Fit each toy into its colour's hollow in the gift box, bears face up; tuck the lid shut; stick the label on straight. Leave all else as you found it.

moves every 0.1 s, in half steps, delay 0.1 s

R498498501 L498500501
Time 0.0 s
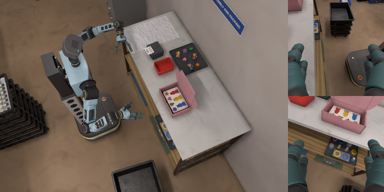C563 R477892416571553546563480425112t519434631i519566631m481566631r481434631e388920395 L449899553515556418402498480112t519566631i519434631m481434631r481566631e371900604

L497498503500498500500
L495494517501492502500
R497500499 L494484541505482507500
L488472571506468511500e456462531
L482456601507452514500e434442541
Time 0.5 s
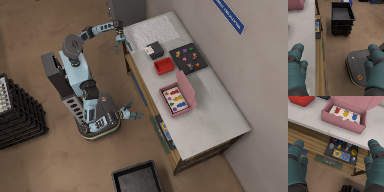C563 R477892416571553546563480425112t519434631i519566631m481566631r481434631e388920395 L449898556519557420403496474112t519566631i519434631m481434631r481566631e368898606

L471440624509438518500e410422546
L460422641509428518500e396408541
L445404646508418516500e379394530
L434388644507412514500e367384515
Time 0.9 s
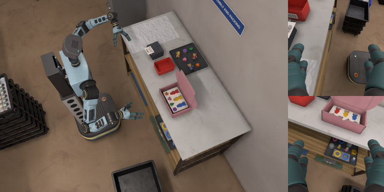C563 R477892416571553546563480425112t519434631i519566631m481566631r481434631e388921395 L445888577539563433419489442112t519566631i519434631m481434631r481566631e351884613

L421374632504410511500e362378496
L414368613502410506500e363380476
L411368593501414502500e371386456
L413376571501420497500
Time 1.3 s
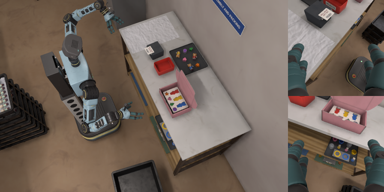C563 R477892416571553546563480425112t519434631i519566631m481566631r481434631e388921395 L433868600563568462460487409112t519566631i519434631m481434631r481566631e328864611

L419386551500430496500
L430402535500442494500e416426435
L444424521500454494500e436444443
L462446512500468494500e455458455
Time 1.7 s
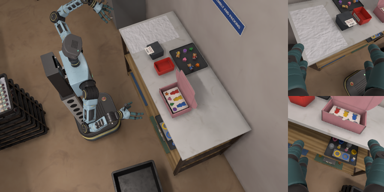C563 R476892416571553546563480425112t519434631i519566631m481566631r481434631e388920395 L420849610575566490498487401112t519566631i519434631m481434631r481566631e313850601

L478470504499480496500
L490486502
hold
hold
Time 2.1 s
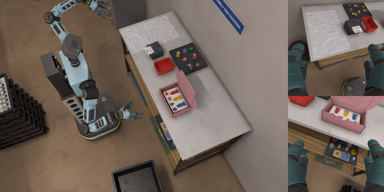C563 R476892416571553546563480425112t519434631i519566631m481566631r481434631e388920395 L416844611577564498509486401112t519566631i519434631m481434631r481566631e310847597

hold
hold
B501499498
L500500500 B504498492
B509495482
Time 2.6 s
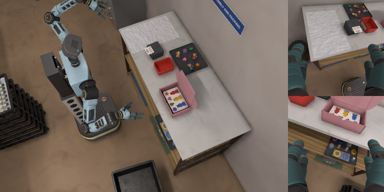C563 R476891415572553545562480424112t519434631i519566631m481566631r481434631e388920395 L417844610577564498508486401112t519566631i519434631m481434631r481566631e311847597

B515491470
B521488460
B526485451
B529482443
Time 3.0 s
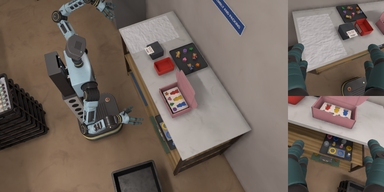C563 R477891401576553537554480418112t519434631i519566631m481566631r481434631e387920391 L440844602576564489497486401112t519566631i519434631m481434631r481566631e333847601

B532479435
B536477428
B538476423
B540474420
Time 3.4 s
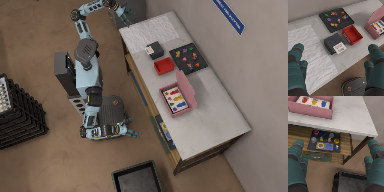C563 R475892376582553521536480409112t519434631i519566631m481566631r481434631e384920384 L479844580572564474478486404112t519566631i519434631m481434631r481566631e374847601

B541473417
B542473416
B541473416
B540474419
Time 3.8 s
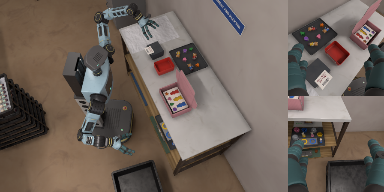C563 R466892347585553501513480403112t519434631i519566631m481566631r481434631e380920377 L519844545564564458455486412112t519566631i519434631m481434631r481566631e421847589

B539475422
B537477427
B534479432
B530481439
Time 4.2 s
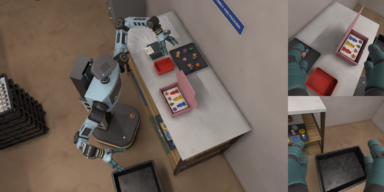C563 R452892324583553483492480402112t519434631i519566631m481566631r481434631e374920372 L546844505553564445437486423112t519566631i519434631m481434631r481566631e460847570

B526484447
B522487457
B518490466
B512493476
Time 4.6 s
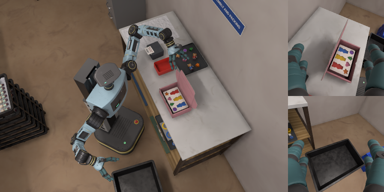C563 R440892311580553472479480404112t519434631i519566631m481566631r481434631e370920369 L558844479545564438428486432112t519566631i519434631m481434631r481566631e481847555

B506496487
hold
hold
hold
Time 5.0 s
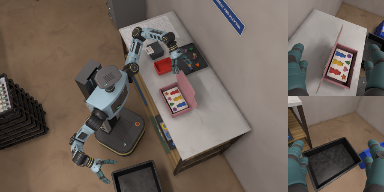C563 R438892310579553470477480405112t519434631i519566631m481566631r481434631e369920369 L559844474544564437426486434112t519566631i519434631m481434631r481566631e485847552

hold
hold
hold
hold
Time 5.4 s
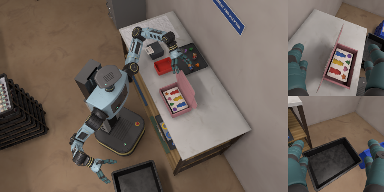C563 R438892310579553470477480405112t519434631i519566631m481566631r481434631e369920369 L559844474544564437426486434112t519566631i519434631m481434631r481566631e485847552

L498500501
R500510500e500510500 L500510500e500510500
R500524500e500524500 L500524500e500524500
R500536500e500538500 L500536500e500538500
R498536501e499538498 L498536501e500538500
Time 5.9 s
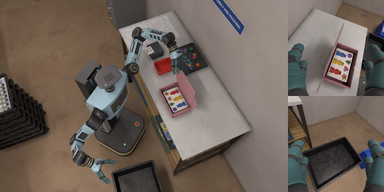C563 R438895310579553470477480405112t519434631i519566631m481566631r481434631e369923369 L559847474544564437426486434112t519566631i519434631m481434631r481566631e485850552

R498524501 Le500526500
hold
hold
hold
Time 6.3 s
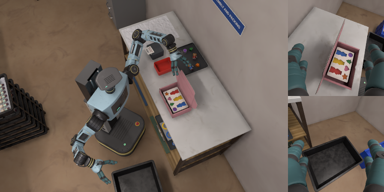C563 R438898310579553470477480405112t519434631i519566631m481566631r481434631e369927369 L559850474544564437426486434112t519566631i519434631m481434631r481566631e485853552

L504500516500496500500t500489500i500511500m500511500r500489500
L506500534500492500500t500488500i500512500m500512500r500488500
L514498565501484502500t500489500i500511500m500511500r500489500
L517498592501476504500t500489500i500511500m500511500r500489500
L522496611503468503500t500489500i500511500m500511500r500489500
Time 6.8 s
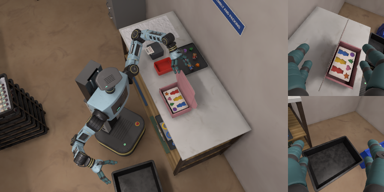C563 R438898310579553470477480405112t519434631i519566631m481566631r481434631e369927369 L561850481547564440430486430092t519554631i519446631m481446631r481554631e480853553

L524498623504462505500t500489500i500511500m500511500r500489500
L526500629504454505500t500489500i500511500m500511500r500489500
L527506631503450508500t500489500i500511500m500511500r500489500
L528516628503444508500t500489500i500511500m500511500r500489500
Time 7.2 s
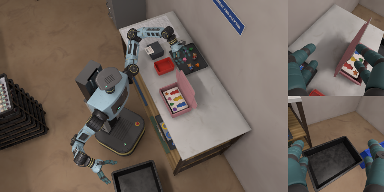C563 R438898310579553470477480405112t519434631i519566631m481566631r481434631e369927369 L565850501557567452447485416066t519540631i519458631m481458631r481542631e472852553

L528528626503442508500t500494500i500511500m500511500r500489500
L526542623503440508500t500495500i500505500m500505500r500495500
L525552619503438508500t500496500i500505500m500505500r500495500
L525564612503438508500t500493498i500508498m500508498r500492498
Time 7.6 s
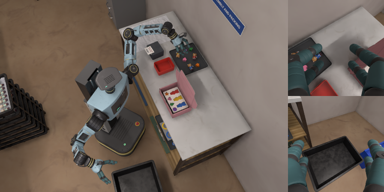C563 R438898310579553470477480405112t519434631i519566631m481566631r481434631e369927369 L570855522566570472477484404047t519531632i519468632m481468632r481532632e466849552

L523572609501436508500t500498500i500503500m500503500r500497500e483488494
L523582602500436506500i500501500m500501500r500499500
L523588596498438507500
L521594592498440507500t500501500
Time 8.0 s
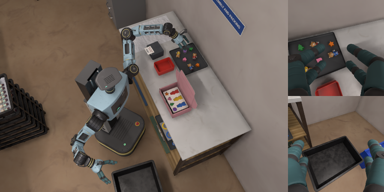C563 R438898310579553470477480405112t519434631i519566631m481566631r481434631e369927369 L575867541569573497513483402040t519528631i519472631m481472631r481528631e464846551

L520596589498442507500
L522598588498444505500
L522598588498446505500
L522598588498450505500
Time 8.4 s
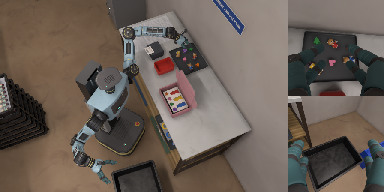C563 R438898310579553470477480405112t519434631i519566631m481566631r481434631e369927369 L578883557563576517544482412041t519529631i519472631m481472631r481528631e468843549

L521598586500456504500
L517594575499464503500
L513586559498472501500
L508572540500480500500
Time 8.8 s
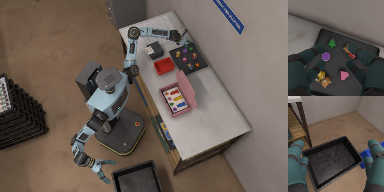C563 R438898310579553470477480405112t519434631i519566631m481566631r481434631e369927369 L582899571556578530564483425041t519529631i519472631m481472631r481528631e477844549

L505556524500488500500
L502536510
hold
hold
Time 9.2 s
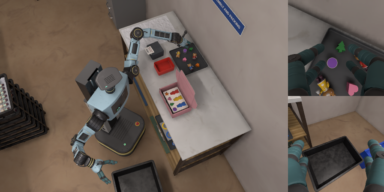C563 R438898310579553470477480405112t519434631i519566631m481566631r481434631e369927369 L583908575553578533569482430041t519529631i519472631m481472631r481528631e480846550

L499500498
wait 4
R499500498
L497498499
hold
hold
hold
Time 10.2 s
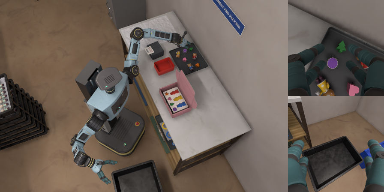C563 R438898310579553470477480405112t519434631i519566631m481566631r481434631e369927369 L582909575553578534569482430041t519529631i519472631m481472631r481528631e480846550

L500510500
L500522500
L502536499
L502542499e510516505
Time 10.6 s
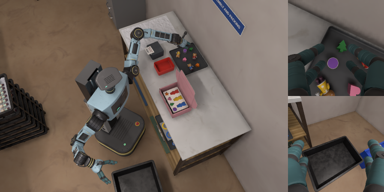C563 R438898310579553470477480405112t519434631i519566631m481566631r481434631e369927369 L583912575553578533569482430041t519529631i519472631m481472631r481528631e481846550

L502548499
L500548500
L502544499
L500538500
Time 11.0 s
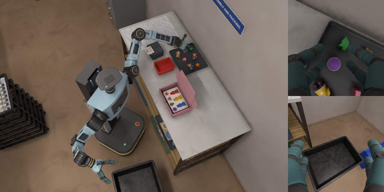C563 R438898310579553470477480405112t519434631i519566631m481566631r481434631e369927369 L583920575553578533569482430041t519529631i519472631m481472631r481528631e483849550

hold
L498512501
hold
hold
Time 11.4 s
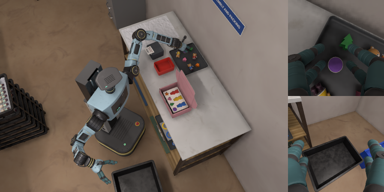C563 R438898310579553470477480405112t519434631i519566631m481566631r481434631e369927369 L583923575553578533569482430041t519529631i519472631m481472631r481528631e484850550

hold
L499498498t500495500i500505500m500505500r500495500
hold
Lt500495500i500505500m500505500r500495500
Lt500499500i500502500m500502500r500499500
Lt500496499i500507498m500507498r500493498
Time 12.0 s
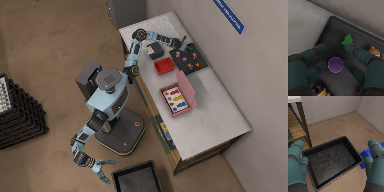C563 R438898310579553470477480405112t519434631i519566631m481566631r481434631e369927369 L583923575553578533569482430031t519524631i519476631m481476631r481524631e484850550

Lt500497500i500503500m500503500r500497500
Lt500496499i500507498m500507498r500493498
Lt500493497i500511496m500512496r500488496
L500488500t500491497i500515495m500517494r500483494
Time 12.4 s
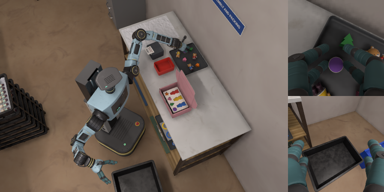C563 R438898310579553470477480405112t519434631i519566631m481566631r481434631e369927369 L583923575553578533569482430022t519520630i519482630m481479631r481522631e484850550

L499472498t500502502i500496502m500501501r500499501
L495444491t500505503
L486414480501502502500t500506502
L476396458499506503500
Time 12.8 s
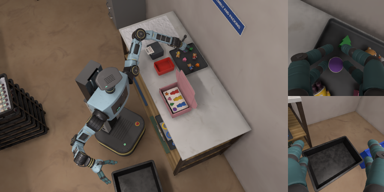C563 R438898310579553470477480405112t519434631i519566631m481566631r481434631e369927369 L583918575553578534569482430021t519519631i519483630m481478632r481522632e481847550

L461394435496512506500
L451404414493514511500i500499500
L444414399490518514500m500503499r500497499
L440424390490518519500e450482493
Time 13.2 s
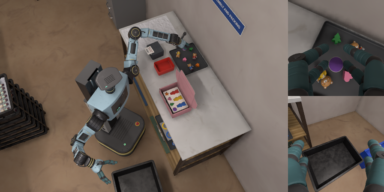C563 R438898310579553470477480405112t519434631i519566631m481566631r481434631e369927369 L577901564552580529566484427025t519521631i519480631m481478632r481522632e472840548

L437428389489520521500e459506505
L437430387488522526500m500503499r500497499e473526514
L437430389489524528500e489530517
L437430389489524528500m500504498e502518510
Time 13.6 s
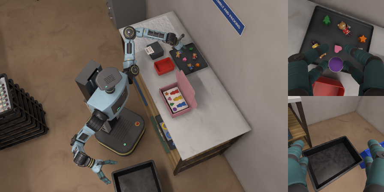C563 R438898310579553470477480405112t519434631i519566631m481566631r481434631e369927369 L566889546545587519559487420025t519521631i519479631m481478632r481522632e466842549

L437430389491526527500r500496499
L439432386492526524500
L440434384493528522500m500504499
L442442379495528517500
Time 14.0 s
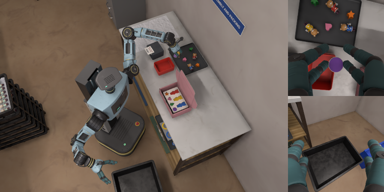C563 R438898310579553470477480405112t519434631i519566631m481566631r481434631e369926369 L556878527535593509549491413025t519521631i519479631m481478631r481522631e467842549

L448454372495528510500
L456468365498528505500m500505499r500495498
L464484362497528499500
L473500359498528494500
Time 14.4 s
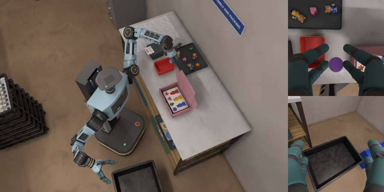C563 R438898310579553470477480405112t519434631i519566631m481566631r481434631e369926369 L547870506531595504535492407025t519521631i519479631m481478631r481521631e472839547

L484518359498526488500e543474478
L495534359498526484500
L502548363496526478500r500495499
L509556364495526476500m500506499
